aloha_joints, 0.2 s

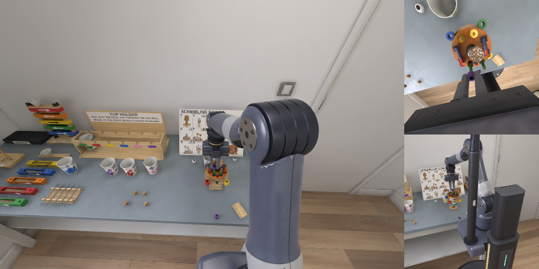R joints -15 33 83 2 74 14, 466 121 971, -18 -1 -98, 1 -100 1, 16. Torso joints 493. Base. Camera 26 158 1528, 76 3 -65, 5 -100 0
[-0.266, 0.584, 1.451, 0.042, 1.286, 0.245, 0.14, 0.493, 0.000, 0.000, 0.000]

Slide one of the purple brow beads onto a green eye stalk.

[-0.265, 0.592, 1.458, 0.042, 1.272, 0.243, 0.00, 0.493, 0.000, 0.000, 0.000]
